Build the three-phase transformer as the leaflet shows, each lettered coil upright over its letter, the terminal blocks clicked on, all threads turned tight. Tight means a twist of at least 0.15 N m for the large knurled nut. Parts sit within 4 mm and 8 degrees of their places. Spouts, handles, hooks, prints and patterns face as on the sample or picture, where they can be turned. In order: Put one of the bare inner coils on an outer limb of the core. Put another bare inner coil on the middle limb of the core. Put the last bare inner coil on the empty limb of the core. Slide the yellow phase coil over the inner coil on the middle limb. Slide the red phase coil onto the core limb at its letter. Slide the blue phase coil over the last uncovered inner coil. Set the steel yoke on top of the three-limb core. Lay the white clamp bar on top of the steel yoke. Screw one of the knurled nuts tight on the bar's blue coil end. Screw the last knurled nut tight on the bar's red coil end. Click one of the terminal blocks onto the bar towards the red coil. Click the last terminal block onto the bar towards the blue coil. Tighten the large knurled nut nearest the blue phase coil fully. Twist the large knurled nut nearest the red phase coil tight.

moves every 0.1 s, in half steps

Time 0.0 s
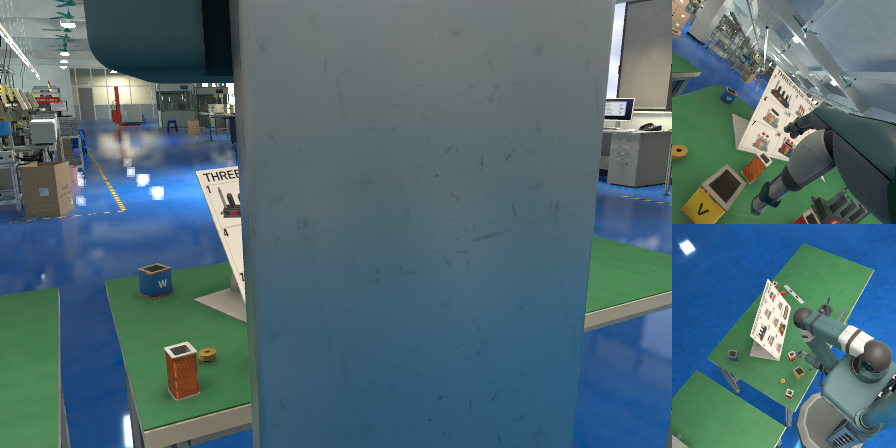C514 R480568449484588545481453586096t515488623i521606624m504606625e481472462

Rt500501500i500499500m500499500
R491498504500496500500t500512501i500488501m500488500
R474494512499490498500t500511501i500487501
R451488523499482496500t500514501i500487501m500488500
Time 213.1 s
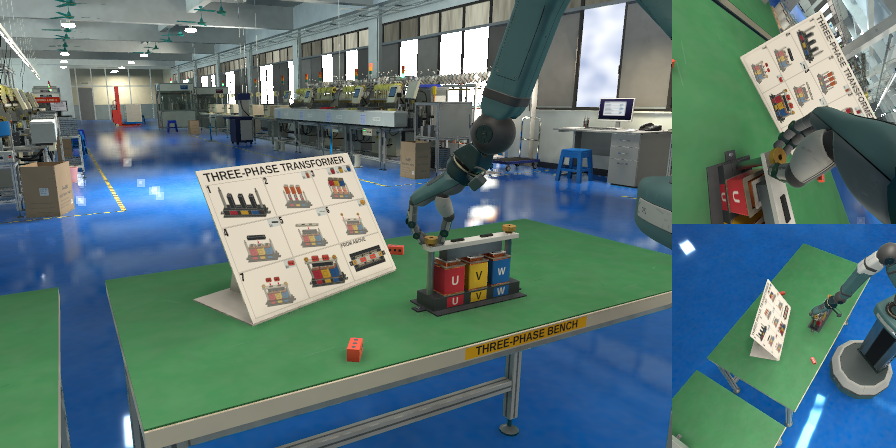C514 R545570506508599515412500547019t513528624i524562625m507563625e595438464

R501500504481532512500
R501500504482530512500
R503500505484530513500
R503500505484532514500t509530488
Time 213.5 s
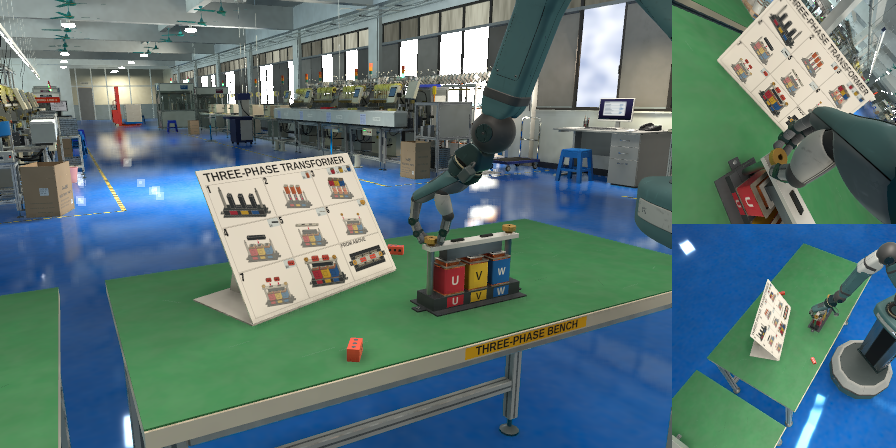C514 R545570506501600502424500565019t511528624i524562625m507563625e596438465

R503500505484532514500
R503500503485532517500
R503500503485532517500
R503500503487532519500t511530488
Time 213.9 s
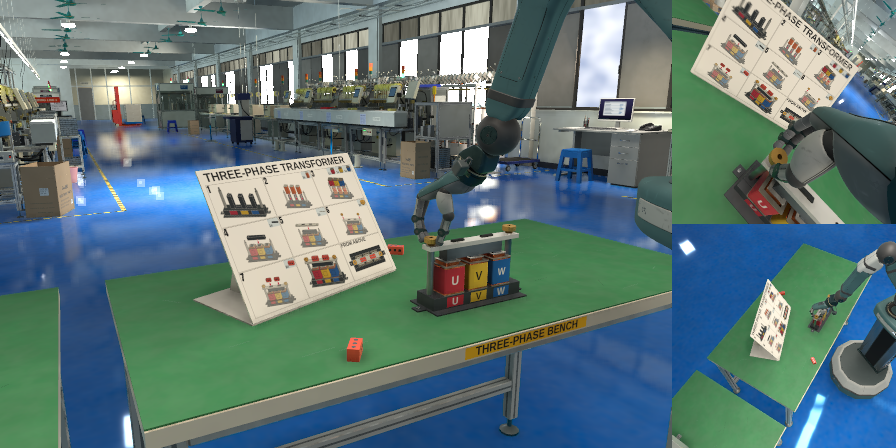C514 R545570507491599493438500579019t512529624i524562625m507563625e596438466

R505500503487528517500
R503500503493518513500
R501500502497508505500
hold
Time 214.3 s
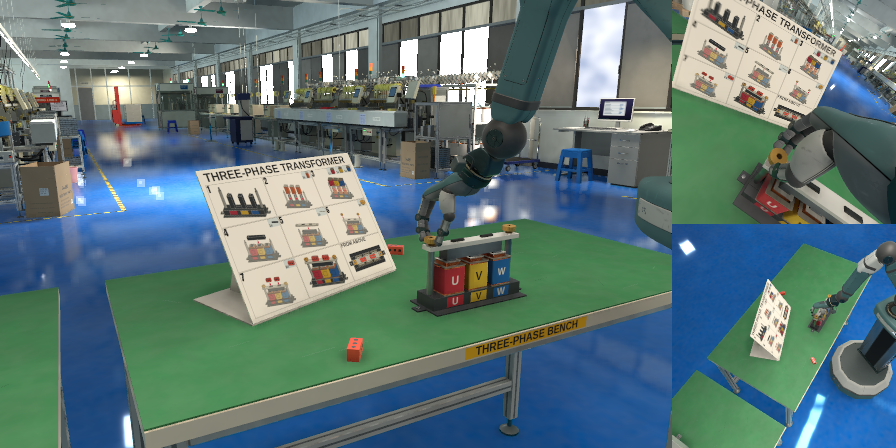C514 R545570507479597489452500588019t513529624i524562625m507563625e597438466

hold
Rt508523492i498489496m499489496
R500498500500498498500t502508498i499496499m499496499
R496498499506484491500t499499500i500501500m500501500
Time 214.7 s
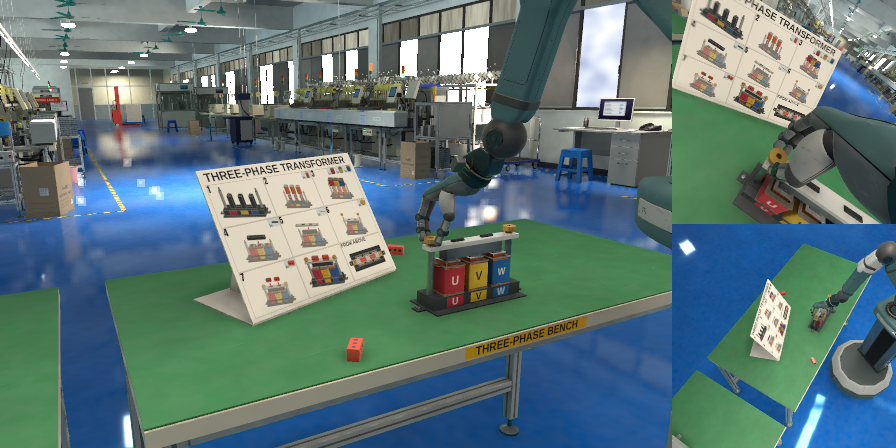C514 R545570507480597489452500588020t514528624i524563625m507562624e597438466

R494500499513472483500t499497500i500503500m500503500
R494500499514466479500t499496500i500505500m501505500
R496500499513468481500t501493500i500509500m500510501
R497500497514470485500i500507500
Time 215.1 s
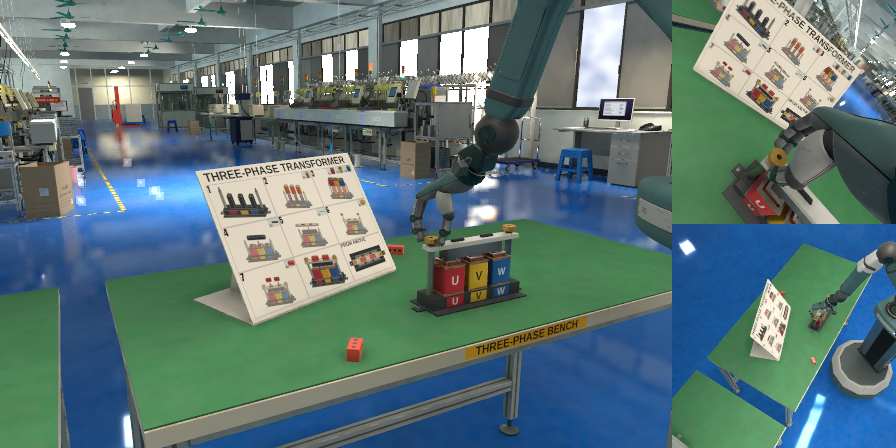C514 R545570507493600494436500577028t513524624i524567625m507566625e596438466

R497500495514470487500t502497500m499505500
R497500495516470487500t501500500m500501500
R497500497516470487500t501501500
R497500497516470487500
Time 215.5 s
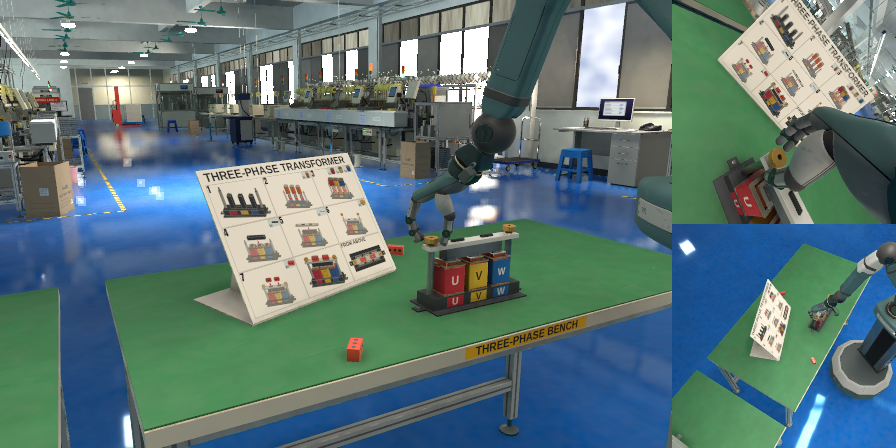C514 R545570507504600506420499560038t515520624i524572625m507573625e596438465

R497500495516472487500t500501500
R499500496517472490500
R499500496518472492500
R499500498512482495500
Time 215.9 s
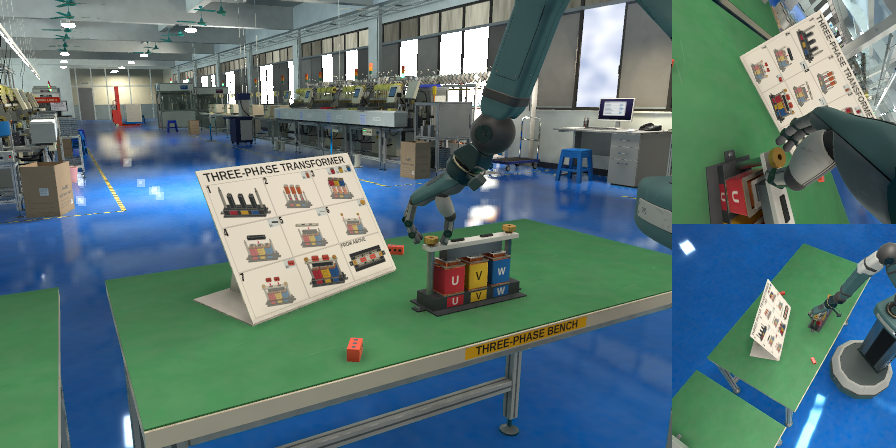C514 R545570507509598517411500545037t515521624i524572625m507573625e595438464

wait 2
R500500500500500500500
hold
Rt500505500i500496500m500495500
hold
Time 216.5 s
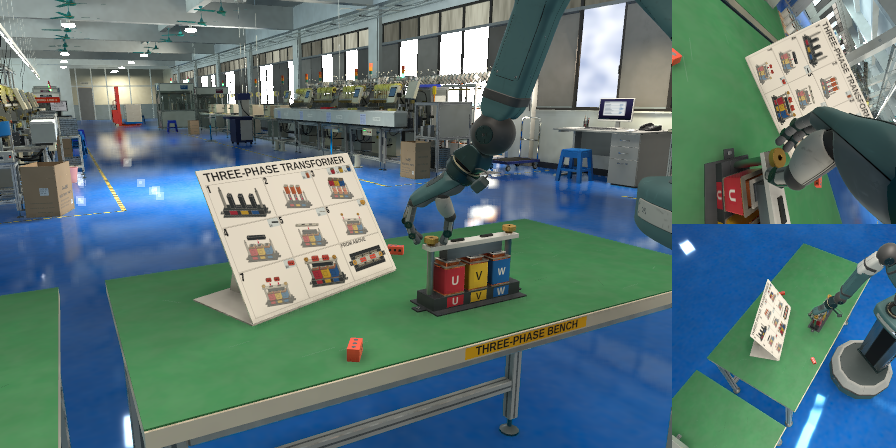C514 R544570506509597521408500540035t515522624i524572625m507572625e595438464

Ri500496500m500495500
Rt500504500i500496500m500495500
Rt500499500i500496500m500495500
Ri500496500m500495500
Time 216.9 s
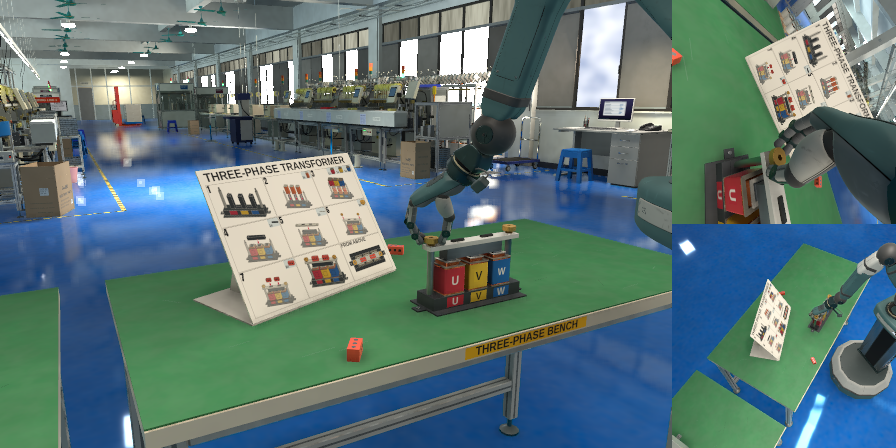C514 R545570506509597521408500540025t515525624i524566625m507565625e595438464

R500500500i500495500m500495500
Ri500495500m500499500
Ri499495500
Rt501510498i499496499m499495498
Rt502521494i498491496m499489495
Rt503531489i497486494m499485493
Rt502523493i498489496m499489495
Rt501519495i498490497m499490496
Rt501519494
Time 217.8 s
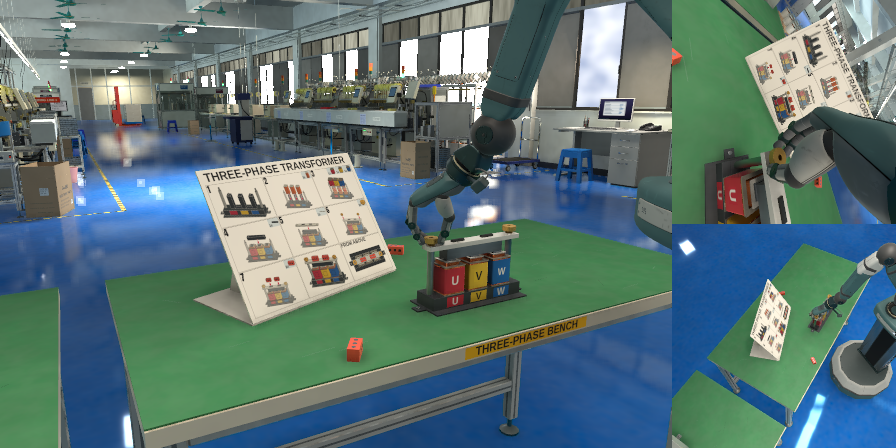C514 R544571506509597521408500540020t515527624i524562625m506561625e595438464

hold
hold
R501498502493512504500
R501498502485522509500
R503498505483528510500
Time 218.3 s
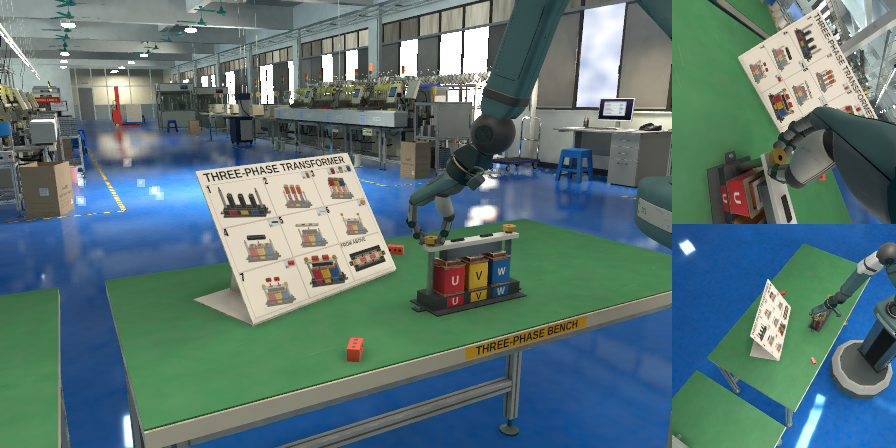C514 R544571506507599514413500549020t513527624i524562625m506562625e595438464

R503498505483528510500t503522493i498489496m500488495
R503498505483530510500t505525491i498487495m500487494
R505498505482530512500t506528490i498486495m500485493
R505500505484530513500
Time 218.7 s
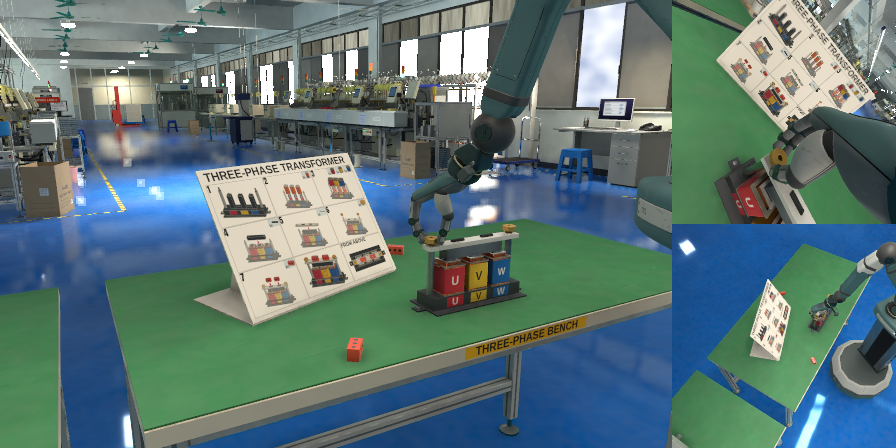C514 R544570507501600501424500565019t511528624i525561625m507562625e596438465

R505500505486528513500t508528490
R505500503486528515500i497488495
R507500504486530515500
R507500504488530515500t511528490
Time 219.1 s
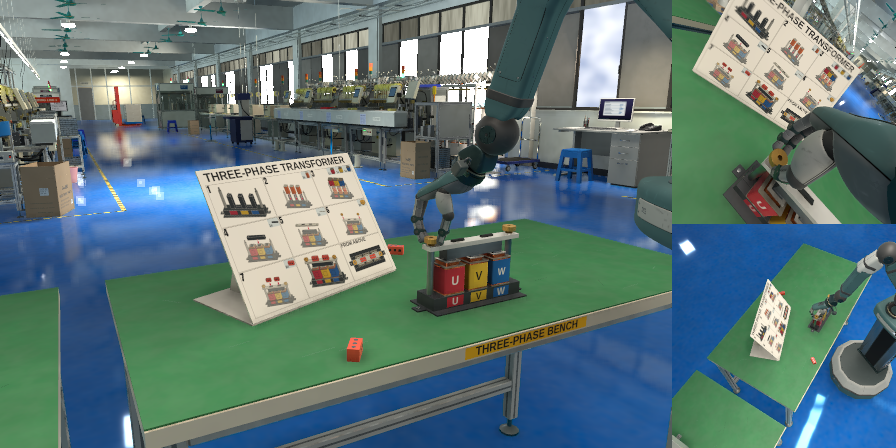C514 R545570507490599493439500579019t509528623i525560625m507562625e596438466

R507500504488528515500
R506500501493518511500t513528489
R504500501497508505500
hold
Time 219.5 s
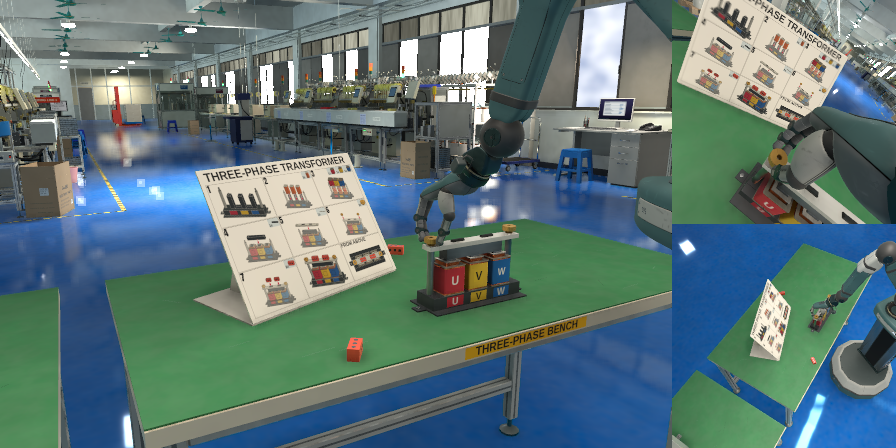C514 R545570507483598490447500585019t509528623i525561625m508563625e596438466

Rt514528490i497486495m498483493
hold
hold
R502500500t507515496i498493497m499491496
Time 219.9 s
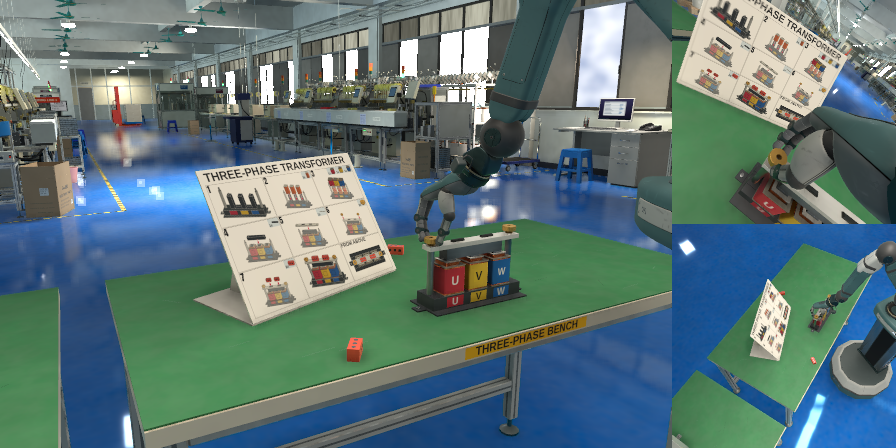C514 R545570507483598490448500585019t510528623i525561625m507562625e597438466

R502498500t499500500i500499500m501500500
Rt499498500i500502500m500502500
R502494500t500496500i500504500m500504500
R502480500t502491500i500511500m500511500
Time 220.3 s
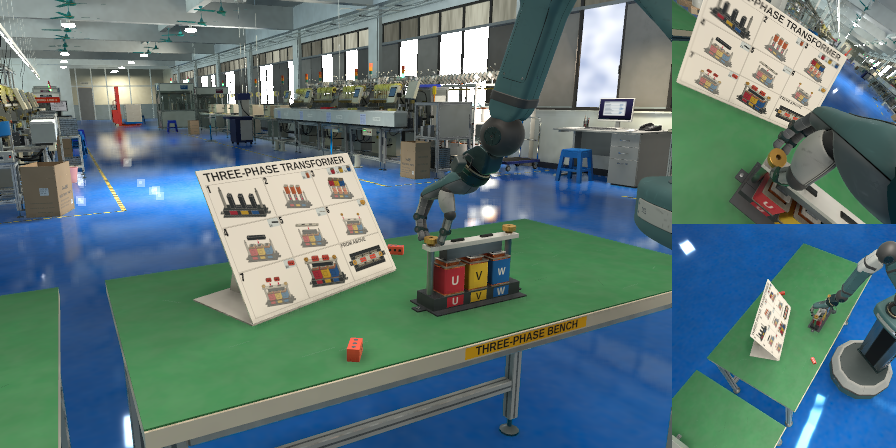C514 R545570507483598490448500585024t509526623i525564625m508565625e597438466

R499462506t504487500i499517499m499516499
R488448524503502503500t504491501i499512500m499512500
R477442548506506508500t503496501m499505500
R470452571509510513500
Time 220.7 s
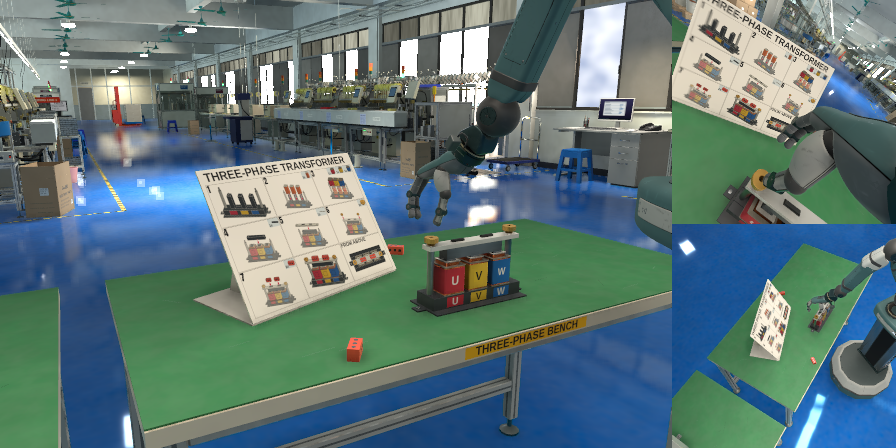C514 R542559513479598493450495587050t514515624i524579625m507579625e602434462

R466468586513510516500t502500500
R465482596514510516500t501500500
R469488597514510516500t501500500
R475494591513510514500
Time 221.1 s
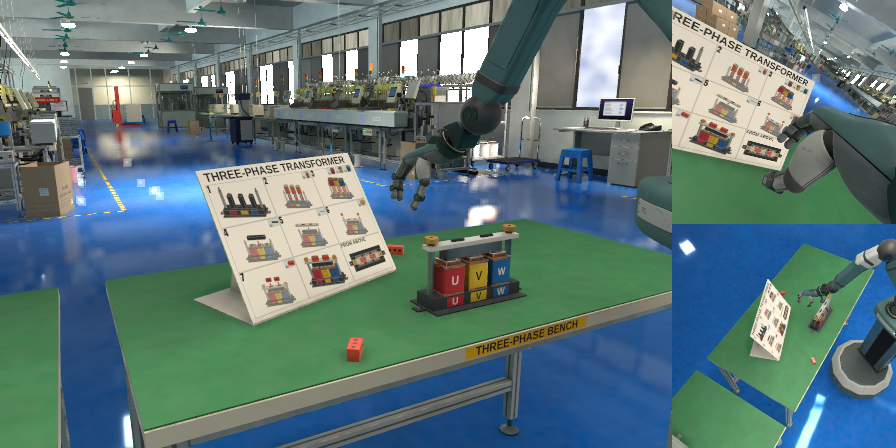C514 R535555533469595504458483589049t515515624i524579625m507579625e600438468

R480498578511510513500
R487500559510508511500
R494500540509504506500
R499498520505502503500
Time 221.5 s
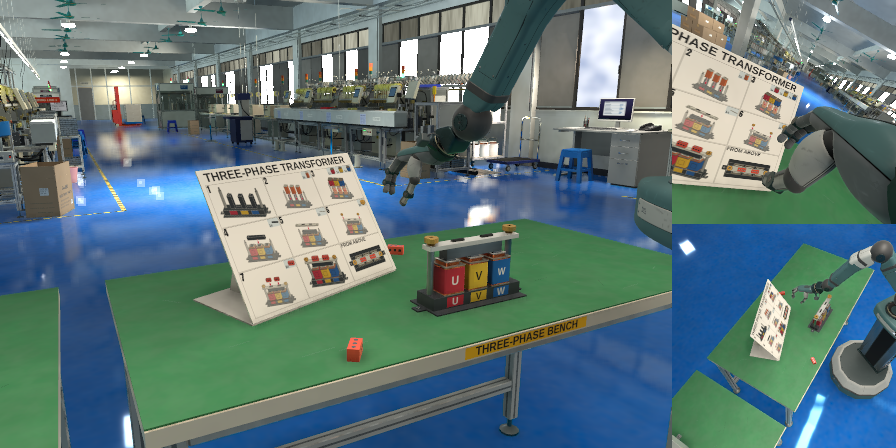C514 R532555543464593510463475589049t515515624i524579625m507579625e597443474

hold
hold
R500500500
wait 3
R498500500
hold
hold
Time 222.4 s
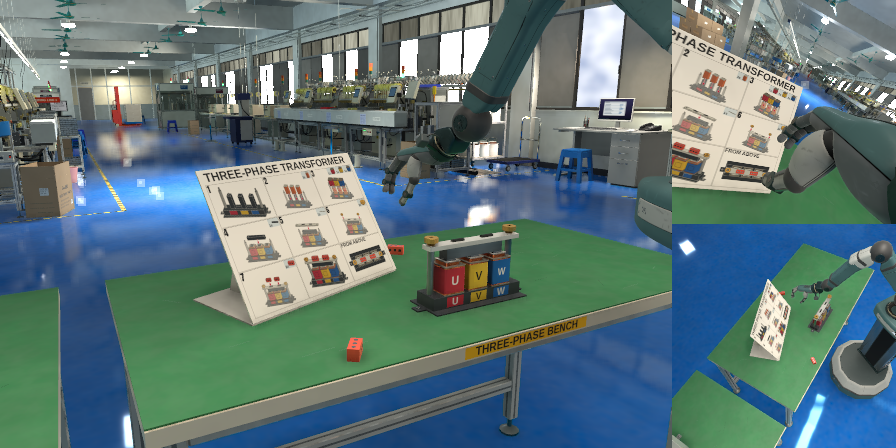C514 R532555544463592511463474589049t515515624i524579625m507579625e597443475

hold
B503500496
B514500484
B529499467
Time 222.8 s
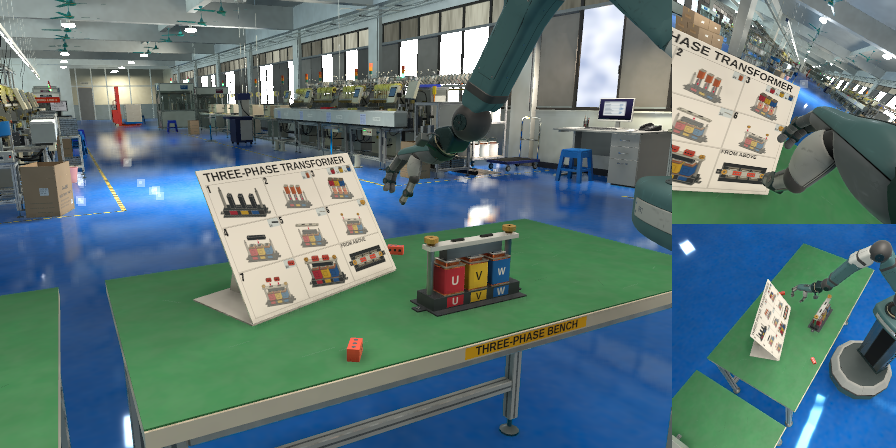C514 R532554547463592512466474590049t515515624i524579625m507579625e596443476

R498502501 B543498450
R497504503 B554497438
B561496431
B564496428
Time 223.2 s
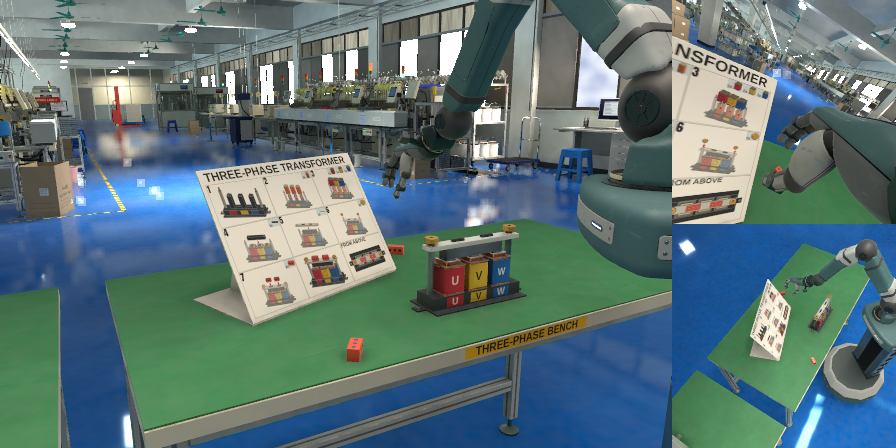C514 R532555566466592518480474594049t515515624i524579625m507579625e584443486

B561496431
B555497438
B545498449
B532499464
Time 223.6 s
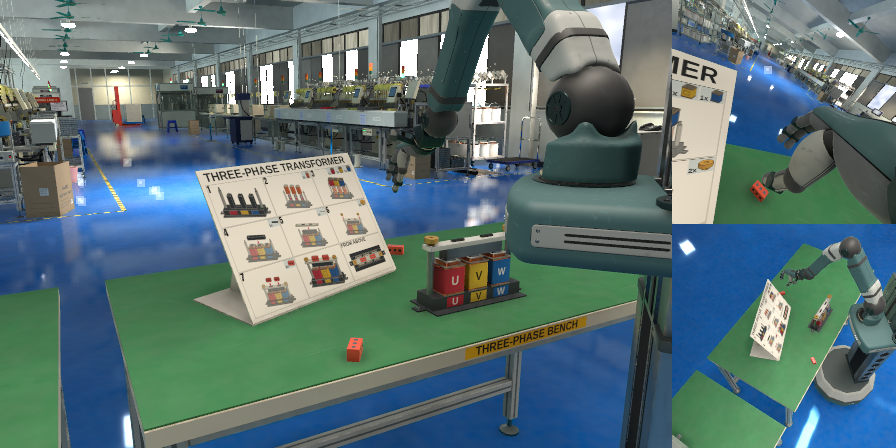C514 R535555588470592524497474597049t515515624i524579625m507579625e572443500

B516499481
R503496497
R501496496
hold
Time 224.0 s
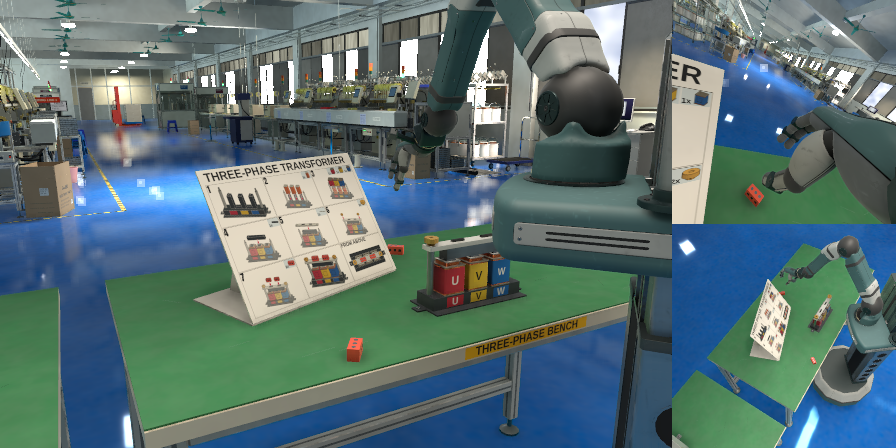C514 R537555591470592525500474597049t515515624i524579625m507579625e570443502

hold
hold
hold
hold
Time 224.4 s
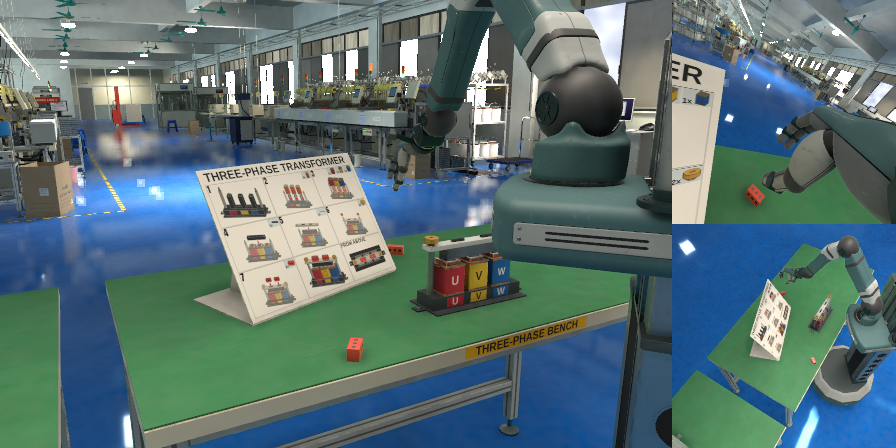C514 R536555592470592525500474597049t515515624i524579625m507579625e570443502

R500500500
hold
hold
R502510515492502498500
R502524532484502496500
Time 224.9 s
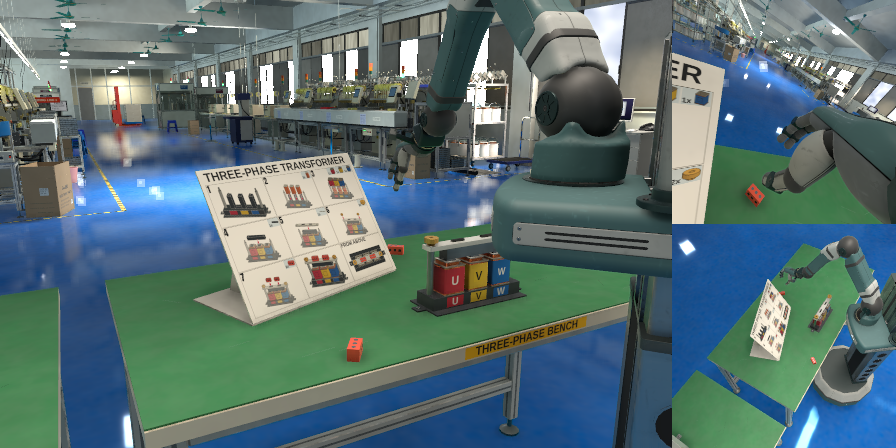C514 R536555592470592524500475597049t515515624i524579625m507579625e570443503

R504556542479504495500
R506584543477504494500
R507604537479504495500
R507606531484502496500
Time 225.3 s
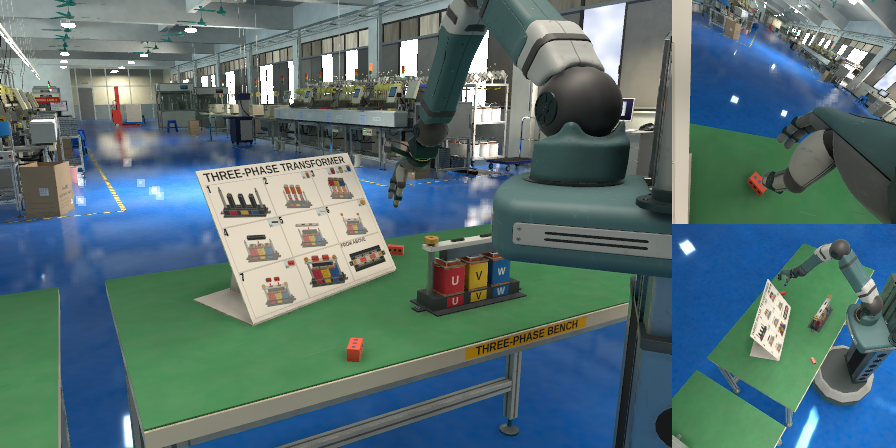C514 R537568599474596511502490599049t515515624i524579625m507579625e568455514

R506602524488502497500
R506592518490502498500
R505568514492502498500
R504544509
